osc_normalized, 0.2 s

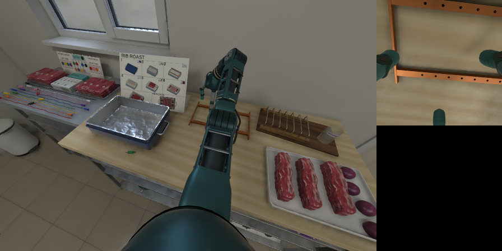R 684 -125 119, 0 0 -100, -67 -74 0, 110, tips 0 -63 153, 55 32 152, -55 32 153. Base. Head 0 47. Camera 113 0 557, 68 0 -73, 0 -100 0

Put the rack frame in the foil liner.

[0.001, -0.005, -0.001, 0.000, 0.000, 0.000, -0.49, 0.000, 0.000, 0.000, 0.000, 0.000, 0.000, 0.000, 0.000, 0.000, 0.076, -0.002, -0.075, 0.000, 0.000]
